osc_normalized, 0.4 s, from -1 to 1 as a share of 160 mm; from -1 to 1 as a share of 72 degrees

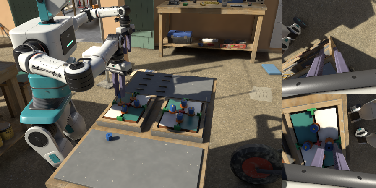R 390 -126 99, 0 0 -100, -84 54 0, 24. L 377 411 126, 0 0 -100, 60 80 0, 29. Camera 556 -1146 659, -6 87 -48, 100 4 -4

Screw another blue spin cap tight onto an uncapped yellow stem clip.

[-0.007, 0.007, -0.001, -0.002, 0.001, 0.005, 1.00, 0.000, 0.000, 0.000, 0.000, 0.000, 0.000, 0.54]
